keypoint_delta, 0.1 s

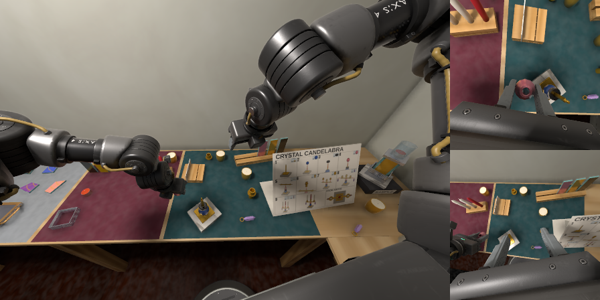R 56 306 361, -15 88 46, 95 0 31, 64. L -192 539 336, 4 94 33, 99 0 -13, 37. Base. Camera 1521, 0 68 73, 100 0 0

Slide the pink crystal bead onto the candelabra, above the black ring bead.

R500500500 L549479487497500498507500500 B500500500
